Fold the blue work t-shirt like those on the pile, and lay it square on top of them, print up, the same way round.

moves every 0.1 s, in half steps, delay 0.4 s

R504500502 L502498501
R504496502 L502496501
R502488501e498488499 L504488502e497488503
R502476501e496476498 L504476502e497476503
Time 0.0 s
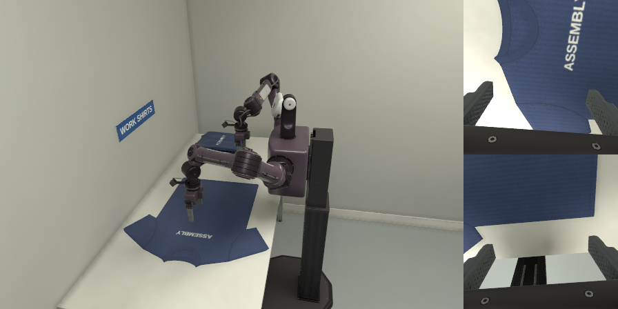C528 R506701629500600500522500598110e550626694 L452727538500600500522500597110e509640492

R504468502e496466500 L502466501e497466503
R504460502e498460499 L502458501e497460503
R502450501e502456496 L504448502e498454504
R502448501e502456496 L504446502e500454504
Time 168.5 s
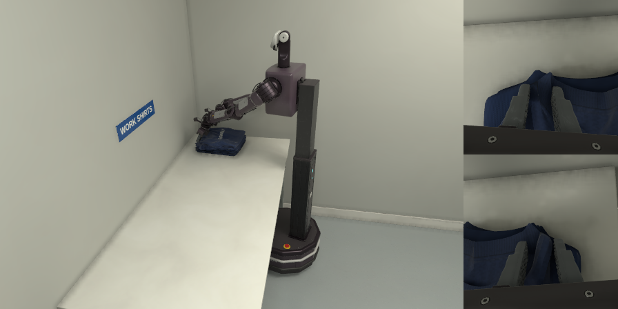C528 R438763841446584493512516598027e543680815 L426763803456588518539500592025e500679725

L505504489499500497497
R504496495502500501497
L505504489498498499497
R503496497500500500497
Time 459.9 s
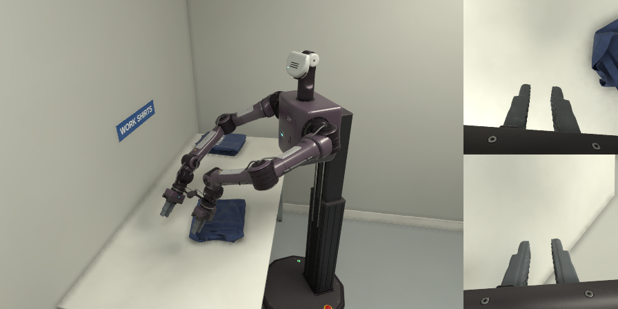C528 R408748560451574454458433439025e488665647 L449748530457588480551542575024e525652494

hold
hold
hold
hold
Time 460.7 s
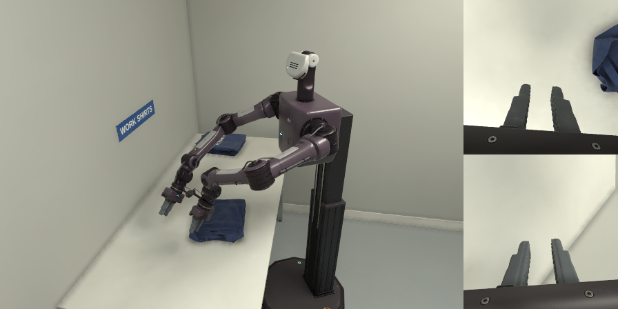C528 R407748562450573454457433440025e489665645 L448748531457588481553542574024e521652493

R530498520502506496540 L511500516501506498540
R543500532501508494540 L515500524502510496540
R551502538502510490540 L520498529501512494540
R559502544503514488540 L524498535501514494540
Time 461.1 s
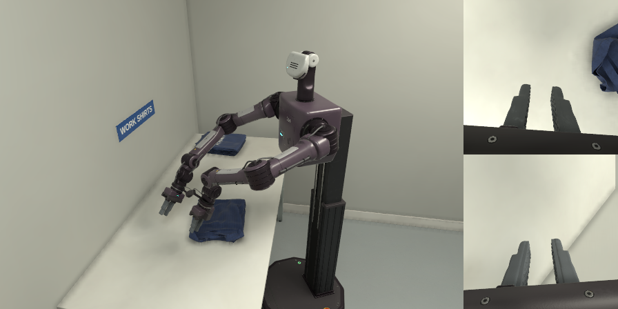C528 R407748562450573454456433440025e489665646 L448748531457588481553542574024e521652493

R567502547503516488540 L526502540501516492540
R573504552504516486540 L528504541501518492536
R579504555505518485532 L529504543501520492500
R580506557505520485500e517492545 L530506546502522490500
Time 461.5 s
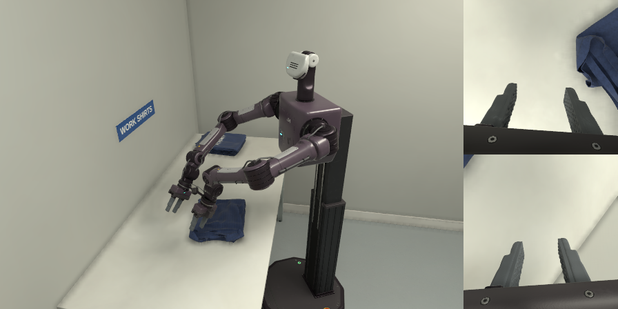C528 R417748569451577459448437442047e491665655 L451748537458590485560540569062e521652493

R583510559504522482500 L530508546503524488500
R581510558504522480500 L530508546503524488500e491500520
R580512557504524480500 L530510546503526488500e490498522
R577514554507524479500 L530512542503526488500
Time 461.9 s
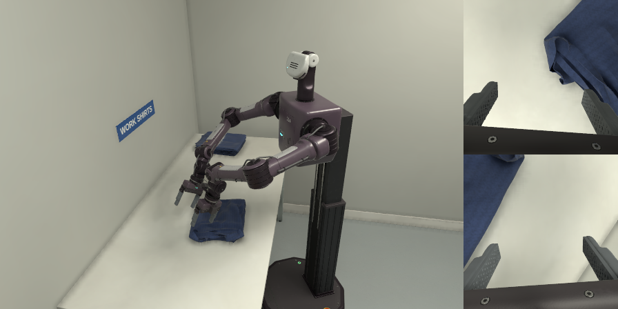C528 R433749581454583468435444449101e495664667 L457749547463592492572535560100e520652495

R574516550507524479500 L529514539503526488500
R567514547505526478500 L526516536503528488500
R564518544505526478500 L525516533503528488500
R557518539505524478500 L524518530501526487500
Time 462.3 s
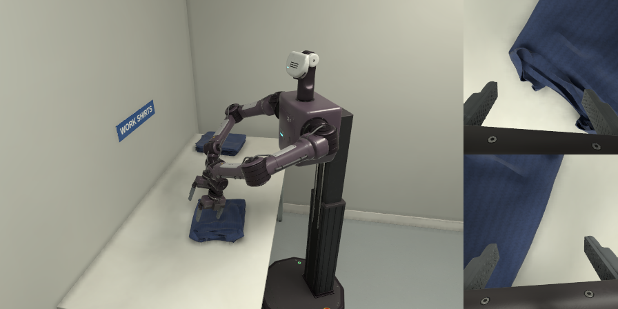C528 R450752595462590478419456460101e500663677 L463751557470596500585526545100e518652499

R552520532507524479500 L520520524501526487500
R543520526506524481500 L517520521503526488500
R537520521504524480500 L517522516503526488500
R529520517504522480500 L515522511503524488500
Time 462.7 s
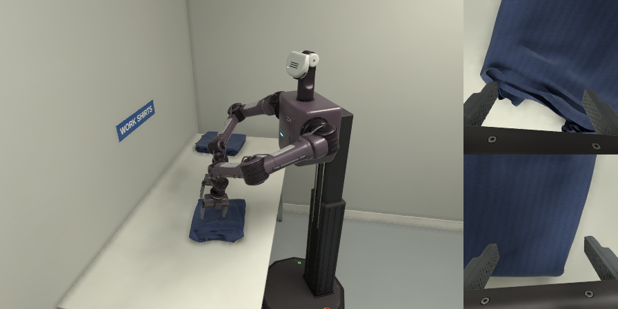C528 R464756605474596488407472476101e503663681 L468755565480598507595517527100e517653503

R525520513505522483500 L511522509503524488500
R518522508505520485500 L508520506502522490500
R514522504505518485500 L507522503501518492500
R507526503502512490500 L504528500502510496500
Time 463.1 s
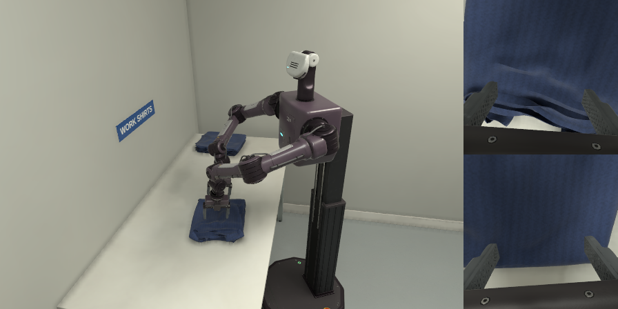C528 R473760611487599495401487493101e504665681 L472761570492599511599507507100e516655508

R503532499502504496500e492510483 L503534499
R503536499 L503536497500500500500e501518522
R503536499500500500500 L505536498
R502534501 L503528499
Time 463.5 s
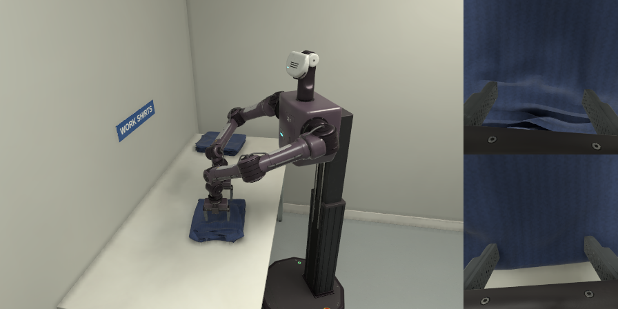C528 R476766613499600500400499507101e503668677 L473766571501599513600500493100e515657514

R503526499 L503522499
R503512497 L502512496
hold
hold
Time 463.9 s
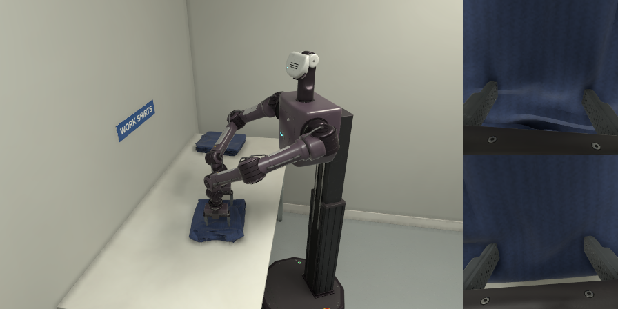C528 R476774613500600500400500508101e502671675 L473774571501599514600500492100e516662518

hold
hold
R503502499 L503502497
R503504499 L503504497
R503504497500496500500 L509504495500498500500
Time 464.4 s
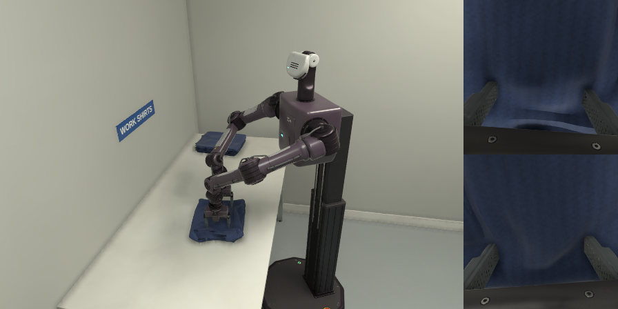C528 R476776613500600500400500508101e503673674 L473776571501599514600500492100e516664519

R504502495500492500500 L516502494500492500500
R504502495500490500500 L521502492499490502500
R505502494499488502500 L524502491500488500500
R506502492501486503500 L528502491500486500500
R508502492502486501500 L530504491500486500500
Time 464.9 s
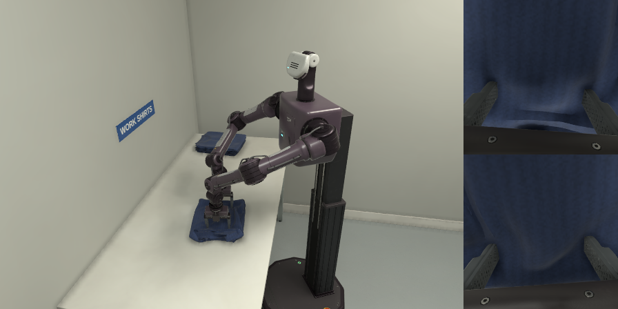C528 R476777613500600500400500506101e503673673 L473776571501599514600500494100e516664519

R508502492500484500500 L531504490500484500500
R507502490500482500500 L533502490500482500500
R508502488500480500500 L536502492500482500500
R508502488499480502500 L537502490502482501500
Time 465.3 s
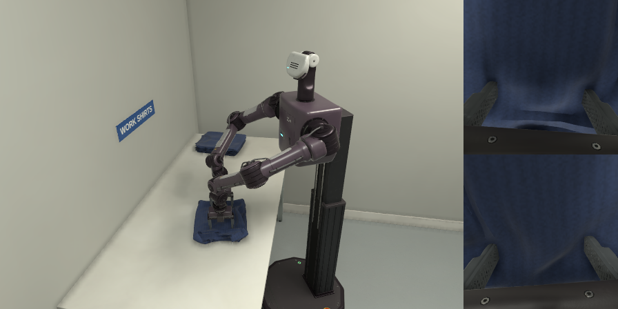C528 R477777611500600500400500497101e502673673 L478776570500599514600500503100e517664514

R508502488499480502500 L537502490502480501500
R508502486500480500500 L539504491500478500500
R509502484500478500500 L541504492500478500500
R509502484500478500500 L538502493500480500500
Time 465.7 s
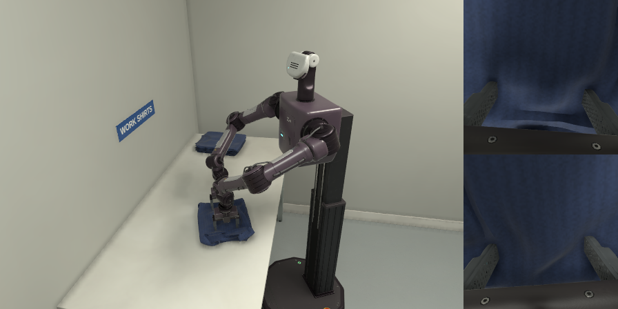C528 R478777609500600500401500484101e501673671 L484776568498599514599500516100e520666507

R507502490499486502500 L527502494500488500500e507502490
R504502495
hold
R503502499500500500500
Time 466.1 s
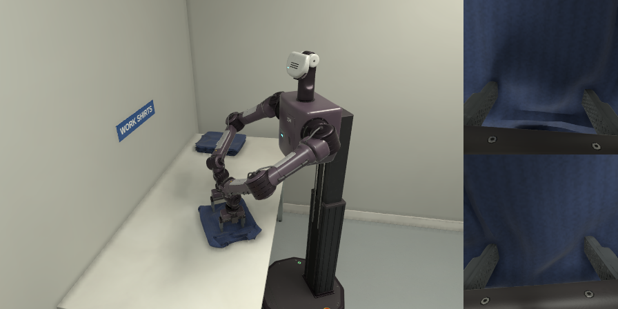C528 R479777606500600500405500468101e500673669 L492776567495599514595500532099e523668501

hold
hold
hold
R506502492500490500500 L519502496500490500500
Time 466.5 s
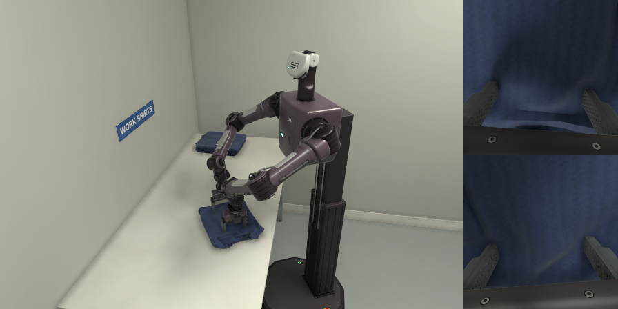C528 R479777606500600500406500465101e500672669 L494776566495599514594500535100e524668499

R509502484500480500500 L536504494500480500500
R509502480499476502500 L543504493499476502500
R510502478499476502500 L544502495499476502500
R510502478500476500500 L543502497500476500500
R510502478500476500500 L541504496500476500500
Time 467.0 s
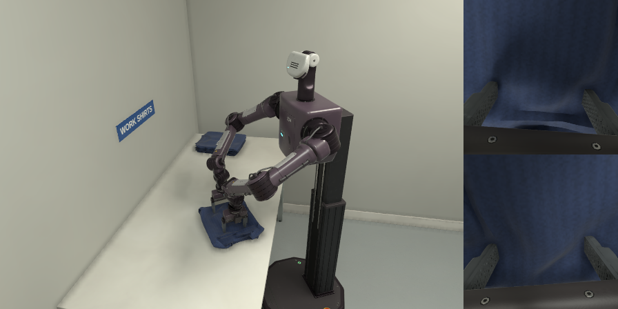C528 R479777605500600500407500462101e499673668 L495776566495599514593500538100e524668498

R511502476499474502500 L541504496500476500500
R512502477499474502500 L543502497500476500500e514512489
R513502475500476500497e489498475 L542502499500476500500e513512490
R511502474500476500490 L539504500499476502500e515514491
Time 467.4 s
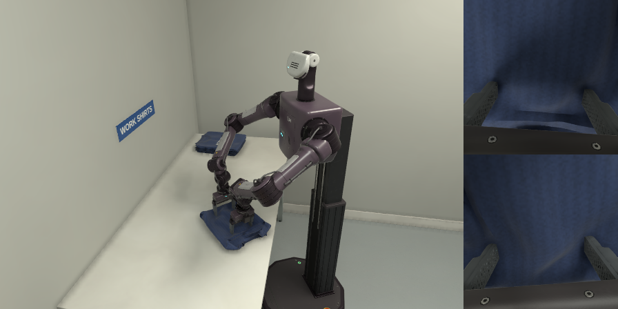C528 R481777601500600500416500446101e498673665 L503776566492599513584500554099e528671494

R511502474499476502490 L538504499499476502500
R513502475499476502497 L537502501500476500500
R513502475498476499506 L537502501500476500500
R513502475498478499500 L535504500499478502500
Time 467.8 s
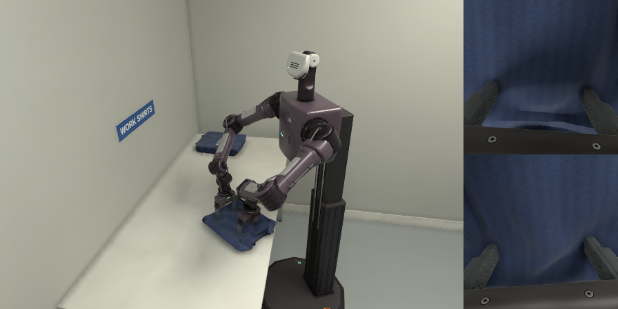C528 R483777596500600501427501432101e496673660 L511776565490599512573500568100e532674491

R513502475500478500500 L534504502500478500500
R515502476500478500500 L531502503500478500500
R515502476497480501500 L530502502499480502500
R514502478497482501500 L530504502499482502500
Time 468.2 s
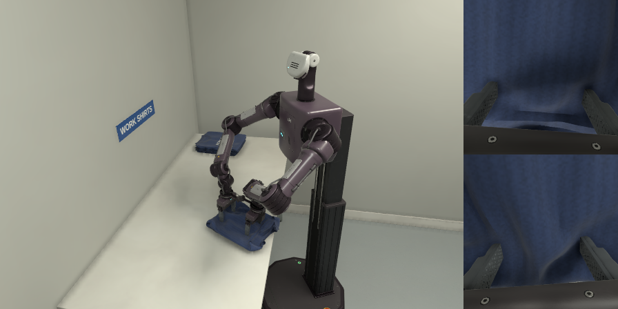C528 R485777591500600500441500420094e495673656 L518776566487599510560500580099e536677489

R514502478500482500500 L527504503500482500500e506512505
R514502478500482500500 L525502502498482499500
R513502480500482500500 L523502502498484499500
R514502482500484500500 L521504503500486500500
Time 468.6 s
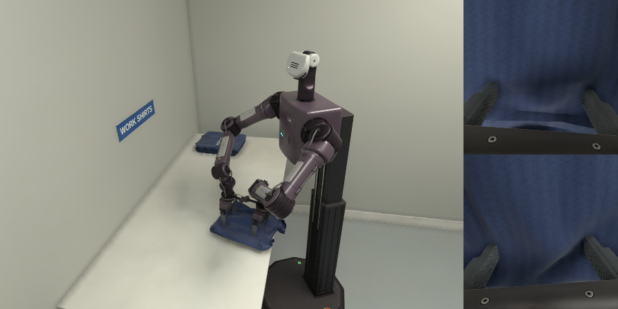C528 R487777586500600500454500411100e494673652 L524776567485599508546500589099e539681489

R514502484498486499500 L519504502500486500500
R511502485498488499500 L519502502497488501500
R510502487500490500500 L519504502497490501500
R509502489500490500500 L514504502500490500500
